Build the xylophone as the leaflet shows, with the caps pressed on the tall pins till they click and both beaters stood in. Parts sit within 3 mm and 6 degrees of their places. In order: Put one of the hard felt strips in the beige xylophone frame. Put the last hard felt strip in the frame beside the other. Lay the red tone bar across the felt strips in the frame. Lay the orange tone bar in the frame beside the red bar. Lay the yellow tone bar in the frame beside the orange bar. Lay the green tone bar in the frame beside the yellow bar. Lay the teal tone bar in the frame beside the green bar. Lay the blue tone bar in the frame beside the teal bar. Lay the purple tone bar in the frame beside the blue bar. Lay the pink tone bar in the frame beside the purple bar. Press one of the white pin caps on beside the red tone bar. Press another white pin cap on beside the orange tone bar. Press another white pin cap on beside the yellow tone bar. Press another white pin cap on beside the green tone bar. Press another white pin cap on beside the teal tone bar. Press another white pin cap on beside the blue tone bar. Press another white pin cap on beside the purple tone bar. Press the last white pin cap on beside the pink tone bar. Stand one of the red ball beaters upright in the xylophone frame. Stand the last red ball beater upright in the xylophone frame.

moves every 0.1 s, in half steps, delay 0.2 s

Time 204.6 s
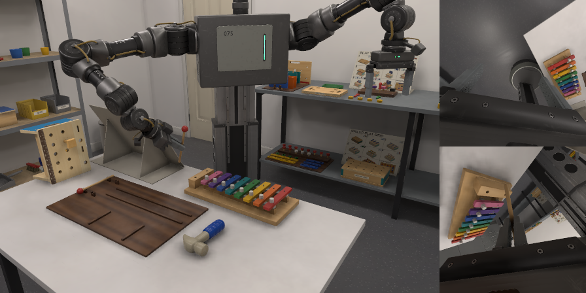C521 R463617555565562543471468590007e376535556 L624563512500600500401500487110e646479568

R551500530480470478500
R553504533480472478500
R557512535480472478500
R556528536484478482500
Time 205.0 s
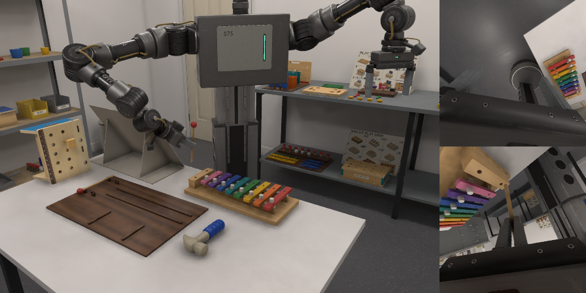C521 R473617560565559548450485585007e380538551 L624563512500600500401500487110e646479568

R551542530488484489500
R530546519493492495500e531532475
R514538506
R501522501
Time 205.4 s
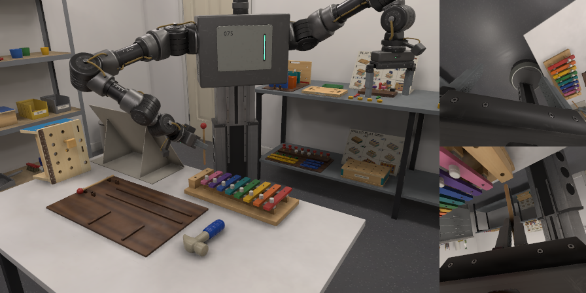C521 R482622566564557551438498579007e387545544 L624563512500600500401500487110e646479568

R499510501
hold
hold
hold
